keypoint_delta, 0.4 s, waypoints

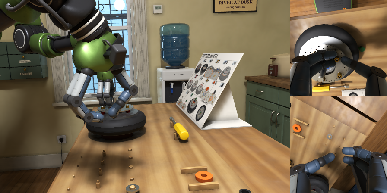R -77 115 414, 0 100 0, -81 0 -59, 16, tips 0 -17 130, 12 16 131, -12 16 131. L -134 176 819, 0 100 0, 12 0 99, 9, tips 0 14 129, 12 -13 131, -12 -13 131. Base. Camera 284, -1 18 98, 100 4 0

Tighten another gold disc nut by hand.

R500500501504500502497500496t500501500i500500500m500500500 L500504500499500491501500509t500495500i500507500m500507500 B500500500
